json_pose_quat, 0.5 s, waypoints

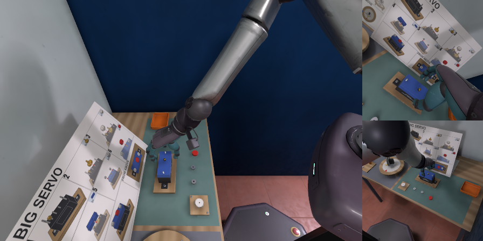R 524 152 109, 0 0 -100, 75 67 0, 58, tips 15 10 124, 23 84 126, 6 83 125, -10 41 66, -22 39 60. Base. Camera 257 384 616, 46 -57 -69, -79 -61 -3
{"arm": {"position": [0.524, 0.152, 0.109], "rotation": [0.002, -0.408, -0.913, -0.002], "gripper": 0.058, "thumb": [0.015, 0.010, 0.124], "index": [0.023, 0.084, 0.126], "middle": [0.006, 0.083, 0.125], "ring": [-0.010, 0.041, 0.066], "little": [-0.022, 0.039, 0.060]}, "base": [0.000, 0.000, 0.000]}

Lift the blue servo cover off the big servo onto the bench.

{"arm": {"position": [0.527, 0.156, 0.071], "rotation": [-0.002, -0.446, -0.895, -0.001], "ring": [-0.010, 0.041, 0.065], "little": [-0.021, 0.040, 0.059]}}
